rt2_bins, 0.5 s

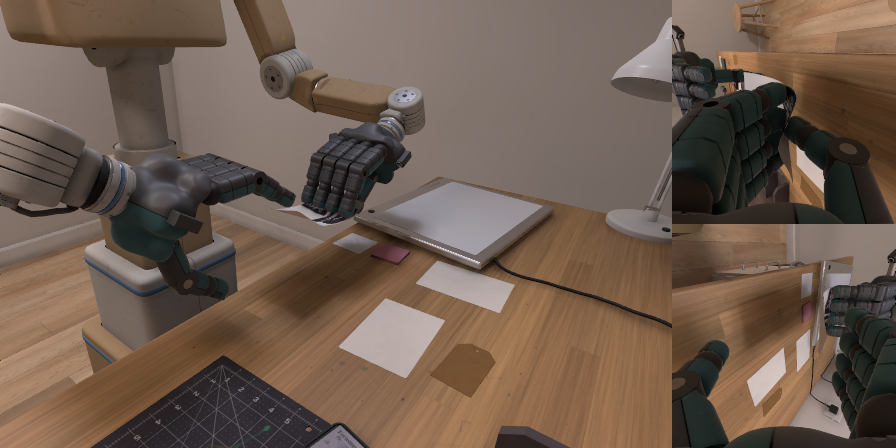R 443 -134 142, 7 81 -58, 6 58 81, 128, tips 0 -79 181, 43 75 184, 14 75 184, -14 75 184, -43 75 184. L 456 73 135, -5 -87 -50, 1 50 -87, 0, tips 0 13 182, 43 -8 184, 14 -8 184, -14 -8 184, -43 -8 184. Camera 860 -484 405, -53 74 -41, 81 59 3

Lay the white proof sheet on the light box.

0 123 80 143 128 128 128 44 128 128 128 128 128 128 128 128 128 128 128 128 128 128 128 138 205 126 139 133 198 255 128 128 128 128 128 128 128 128 128 128 128 128 128 128 128
